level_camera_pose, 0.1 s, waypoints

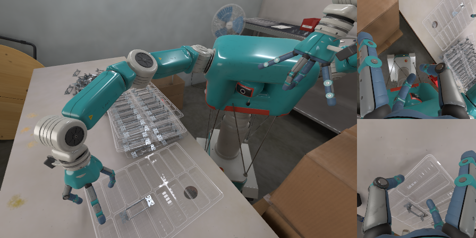R -219 457 226, 6 100 -8, 83 0 56, 68, tips 0 -41 123, 96 0 108, 0 41 123, -96 0 108. L 298 200 391, -27 96 -7, -77 -26 -58, 15, tips 0 18 122, 96 0 109, 0 -11 120, -96 0 109. Camera 526, 2 63 77, 100 -3 0
R445614307506600492583500556068t500500500i500500500m500500500r500500500 L575550348473596493423474442015t500500500i500500500m500500500r500500500

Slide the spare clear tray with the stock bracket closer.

R445615307506599492583500556067i500500501r500500501 L575550348473596493423474442013t500497500m500501500
